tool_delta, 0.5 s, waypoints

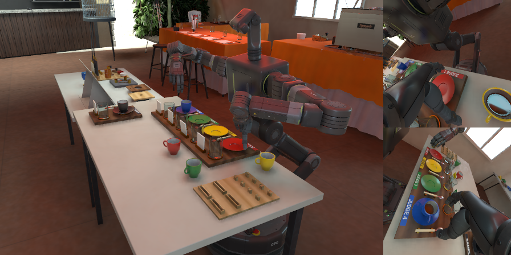R -60 469 1589, 0 100 0, 10 0 -99, 74, tips 14 2 124, 24 91 125, 6 92 126, -10 41 66, -21 39 59. L 230 542 1105, 7 100 2, -23 3 -97, 96, tips 15 25 115, 21 -119 116, 4 -120 117, -12 -120 113, -27 -110 98. Base. Camera 622, 1 40 91, 100 -1 0

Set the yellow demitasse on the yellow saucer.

R501500500500500500499t500501500i500500500m500500500r500500499l500500500 L568555487499493436500t500500500i500500500m500500500r500500500l499496497 B500500500
